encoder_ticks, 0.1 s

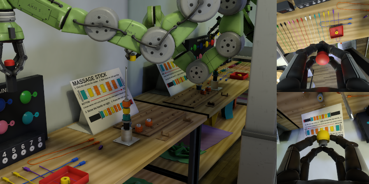R joints -3 -5 37 112 114 133 54, 550 -243 1141, 60 -25 -76, 36 93 -3, 30, tips 18 -22 146, 18 24 146, -18 4 146, -18 -7 146. L joints 27 42 56 19 109 161 153, 586 451 1189, 0 -1 -100, -33 -94 0, 0, tips 18 7 146, 18 -7 146, -18 -10 145, -18 5 145. Torso joints 812. Base. Camera -235 1155 1414, 45 -85 -28, -88 -47 0
2014,1997,2465,3320,3345,3563,2663,30,18,-22,146,18,24,146,-18,4,146,-18,-7,146,2353,2531,2686,2261,3291,3875,3786,0,18,7,146,18,-7,146,-18,-10,145,-18,5,145,812,0,0,2048

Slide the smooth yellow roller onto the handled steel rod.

1990,1991,2497,3311,3339,3613,2614,16,18,-14,144,18,10,143,-18,-8,140,-18,5,141,2353,2531,2687,2261,3291,3876,3786,0,17,-3,141,24,8,138,-12,3,139,-14,-10,137,812,0,0,2048
